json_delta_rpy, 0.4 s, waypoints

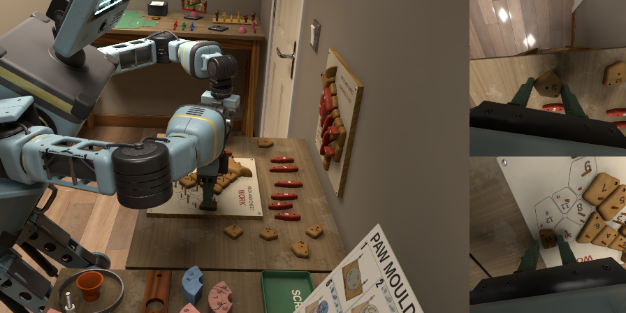R 472 -134 45, 0 0 -100, 10 100 1, 36. L 501 254 43, 0 0 -100, 95 -30 0, 54. Camera 465 -1131 695, 6 88 -47, 100 -4 6

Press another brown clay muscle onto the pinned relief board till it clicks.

{"right": {"position": {"x": 51.6, "y": -14.5, "z": 28.4}, "rotation": {"roll": -0.6, "pitch": -3.9, "yaw": -2.6}}, "left": {"position": {"x": -6.9, "y": -81.7, "z": 32.4}, "rotation": {"roll": -0.1, "pitch": -0.2, "yaw": 2.6}, "grip": 0.40}}
